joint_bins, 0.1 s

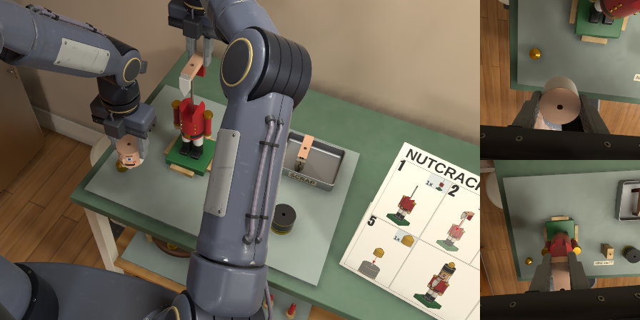R joints -17 55 15 47 -30 89 38, 596 -34 291, 0 0 -100, -14 -99 0, 21. L joints -47 40 -32 105 2 47 11, 427 66 169, 0 0 -100, -14 -99 0, 51. Torso joints 518. Base. Camera -113 -226 898, 61 7 -79, 21 -97 8

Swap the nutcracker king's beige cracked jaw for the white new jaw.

129 129 128 132 128 124 129 0 128 128 128 128 128 128 128 96 128 128 128 128
